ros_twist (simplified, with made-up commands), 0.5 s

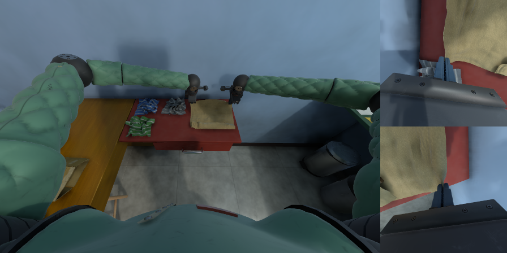R 815 -282 838, 33 0 -95, 95 -1 33, 2. L 827 -16 836, 33 0 -94, -94 1 -33, 2. Base. Head 0 52. Camera 141 -3 1433, 61 0 -79, 0 -100 0

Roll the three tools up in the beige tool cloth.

right_twist: {linear: {x: -0.005, y: 0.000, z: 0.012}, angular: {x: 0.00, y: -0.02, z: 0.00}}
right_gripper: {position: 0.006}
left_twist: {linear: {x: -0.003, y: -0.001, z: 0.011}, angular: {x: 0.00, y: -0.01, z: 0.00}}
left_gripper: {position: 0.005}
cmd_vel: {linear: {x: 0.000, y: 0.000}, angular: {z: 0.000}}
head: {pan: 0.00, tilt: 0.00}
